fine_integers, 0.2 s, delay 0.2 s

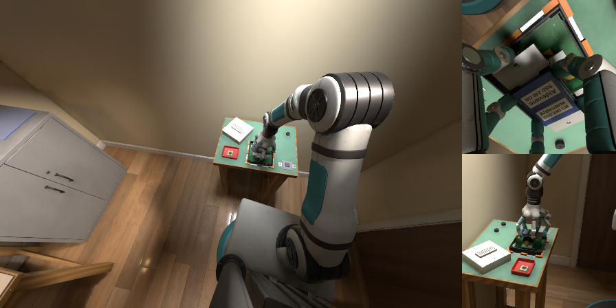R 513 184 78, 0 1 -100, 99 13 1, 97, tips 0 -56 147, 35 -11 146, 36 45 146, -34 43 146, -35 -11 146. Camera 6 209 834, 48 16 -86, 31 -95 0
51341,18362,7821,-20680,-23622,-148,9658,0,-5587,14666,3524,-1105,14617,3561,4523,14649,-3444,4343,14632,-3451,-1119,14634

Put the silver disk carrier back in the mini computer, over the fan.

51368,18329,7440,-20681,-23627,-157,8163,0,-5329,14651,2236,-964,14215,2561,4223,14549,-2450,3935,14532,-2257,-989,14233
